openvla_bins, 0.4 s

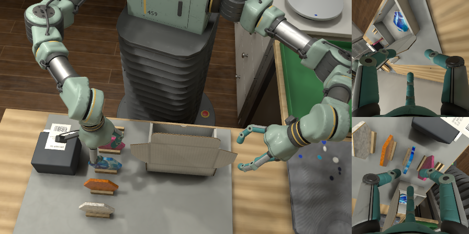R -210 88 985, -2 50 87, 18 -85 49, 46, tips 0 -31 146, 26 15 146, -27 15 146. L 194 103 923, -60 38 70, 80 35 49, 69, tips 0 43 147, 37 -22 147, -37 -21 147. Camera 1854, 6 -52 -85

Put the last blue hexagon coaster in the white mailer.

126 134 135 126 119 119 83 128 128 128 128 128 128 128 128 128 128 128 128 128 128 128 125 128 128 128 128 128 128 128 128 128
